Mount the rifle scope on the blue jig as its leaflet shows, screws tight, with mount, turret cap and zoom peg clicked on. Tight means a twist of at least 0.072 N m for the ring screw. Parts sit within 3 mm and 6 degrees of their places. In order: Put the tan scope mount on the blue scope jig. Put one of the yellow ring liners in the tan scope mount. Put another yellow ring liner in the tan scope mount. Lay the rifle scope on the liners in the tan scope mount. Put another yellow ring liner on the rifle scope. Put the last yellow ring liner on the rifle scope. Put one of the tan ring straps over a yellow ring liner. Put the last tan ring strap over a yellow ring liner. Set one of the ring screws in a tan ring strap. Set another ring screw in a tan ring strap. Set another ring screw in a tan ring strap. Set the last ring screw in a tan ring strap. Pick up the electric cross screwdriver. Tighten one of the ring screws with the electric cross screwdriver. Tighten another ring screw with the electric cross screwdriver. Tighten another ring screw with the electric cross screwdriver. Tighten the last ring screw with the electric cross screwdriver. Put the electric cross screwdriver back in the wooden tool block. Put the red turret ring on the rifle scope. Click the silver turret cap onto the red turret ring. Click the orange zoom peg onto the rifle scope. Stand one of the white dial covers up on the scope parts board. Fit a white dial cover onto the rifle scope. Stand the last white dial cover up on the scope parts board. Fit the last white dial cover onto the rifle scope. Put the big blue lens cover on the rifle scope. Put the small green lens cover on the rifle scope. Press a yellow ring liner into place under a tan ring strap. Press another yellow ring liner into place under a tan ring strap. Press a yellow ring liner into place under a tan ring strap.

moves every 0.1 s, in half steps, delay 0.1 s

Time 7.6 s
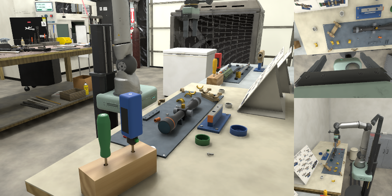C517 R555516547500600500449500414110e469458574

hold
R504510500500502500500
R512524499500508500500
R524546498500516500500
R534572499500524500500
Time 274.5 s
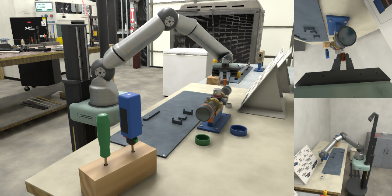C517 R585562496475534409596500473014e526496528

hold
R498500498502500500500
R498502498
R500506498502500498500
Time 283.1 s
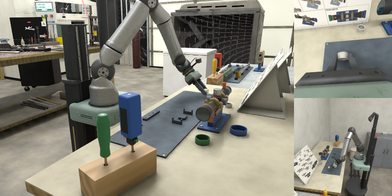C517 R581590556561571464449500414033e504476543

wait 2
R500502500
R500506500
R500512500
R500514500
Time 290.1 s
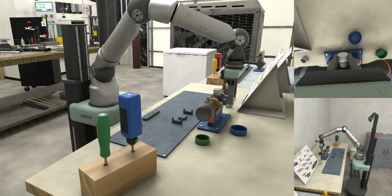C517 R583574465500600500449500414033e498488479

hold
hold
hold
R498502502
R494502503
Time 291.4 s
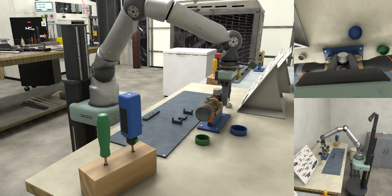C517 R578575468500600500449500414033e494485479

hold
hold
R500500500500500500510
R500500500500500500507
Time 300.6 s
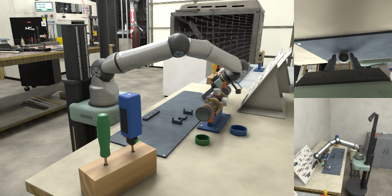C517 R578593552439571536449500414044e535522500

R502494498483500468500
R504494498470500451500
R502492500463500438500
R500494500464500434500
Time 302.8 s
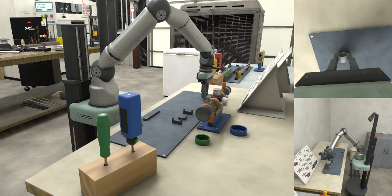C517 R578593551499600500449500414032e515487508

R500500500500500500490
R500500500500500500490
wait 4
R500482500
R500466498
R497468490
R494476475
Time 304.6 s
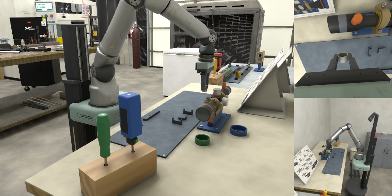C517 R568573514500600500449500414032e492474496

R474462389e448486479
R474464391e454490480
R475478401e466496479
R479500418e478502478
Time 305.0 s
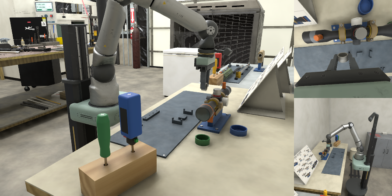C517 R562565490500600500449500414032e480471491

R487526447e494510477
R493546471e506514476
R497546490
R500534498
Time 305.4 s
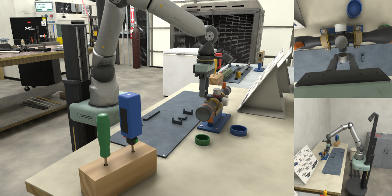C517 R559571480499600500449500414032e478473485

R500518500
hold
hold
R502500500498500498500
R504500498
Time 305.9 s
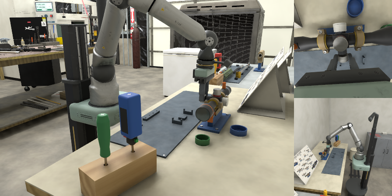C517 R559575479499600500449500414032e480474484

R506500497
R511500495
R515500491
R517500490
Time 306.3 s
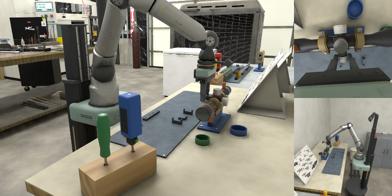C517 R561575479500600499449500414032e480475484

R515500491
R511500493
hold
R502500498
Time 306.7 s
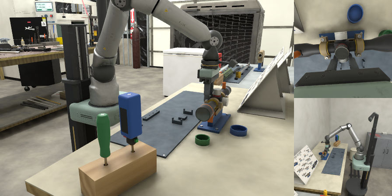C517 R564575477500600499449500414032e483477482

hold
hold
hold
R502500500500500500510
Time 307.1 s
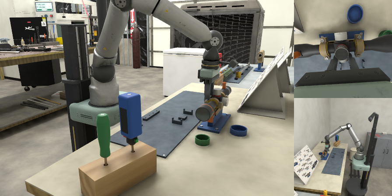C517 R564575477500600500449500414032e483477482

R502500500500500500507
R500500500
hold
R500496500
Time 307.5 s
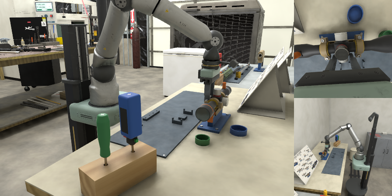C517 R564575477500600500449500414039e483477482

R500484500
R500468500
R498452500
R500446500
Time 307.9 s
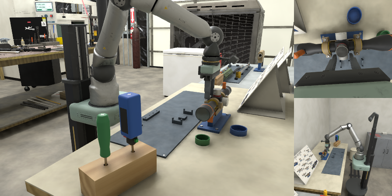C517 R564570477500600500449500414039e482476483

R502452496504504498500e486494503
R507460491510512499500e489502489
R512460473520526498500
R521464464530538497500
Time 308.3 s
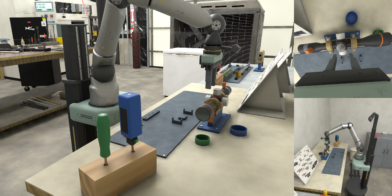C517 R565560475501600505444505418039e479474484

R527482450542548498500
R529498444548554502528
R532508441552556507500
R531514443553556511512
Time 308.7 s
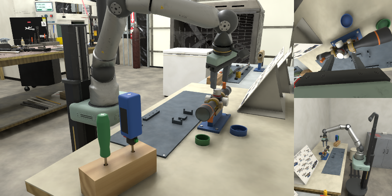C517 R571556464509593534418526449068e481482473

R532524441553552517500
R532538441554548521500e538612431
R529560442554544523500
R527578444552540525500
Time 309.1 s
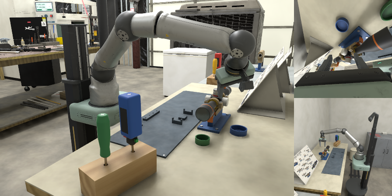C517 R577563451517575564403525496069e488502458

R526588452546532524500
R522584460538524522500
R514564473529518517500
R509540485517510510500
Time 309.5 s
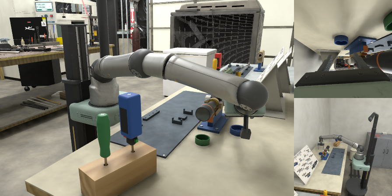C517 R582580440522554581403505523069e500533451

R505518492508504505500
hold
hold
hold
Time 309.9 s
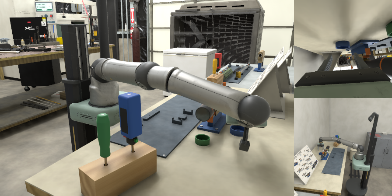C517 R583583439523550583404500526069e504544452

R502512504
R501524510
R504536520
R507542531
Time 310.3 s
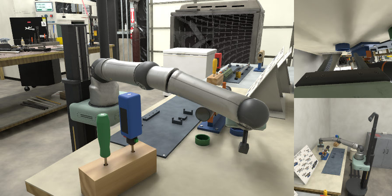C517 R583587441523550583404500526069e504544451

R509540535
R507530531
R506518521
R505508511
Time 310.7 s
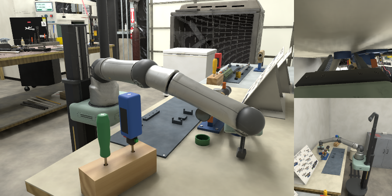C517 R585595448523550584404500526069e501542450

R502502504
R500500502
hold
hold
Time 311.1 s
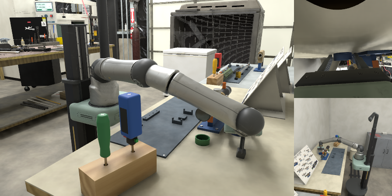C517 R585595449523550583404500526069e501541450

R500500500500500500460
R500500500500500500460
R500500500500500500490
R500500500500500500490
R500500500500500500490
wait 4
R500488500
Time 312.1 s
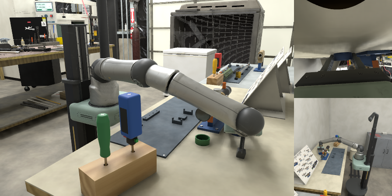C517 R585595449523550583404500526058e501541450

R500472500
R500458500
R500450500
R496452500498500504500
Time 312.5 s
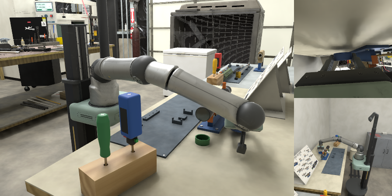C517 R586590448523550583404500527058e501538450

R490458497491500505500
R481442492479502510500e477428506
R469420487466502517500
R457406482456502522500
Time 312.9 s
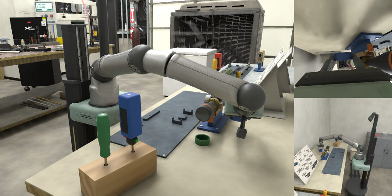C517 R583579448521558579404498527058e498527451

R452408480447504525500
R444418477441506529500
R440432472435506530500
R437452468433508530500
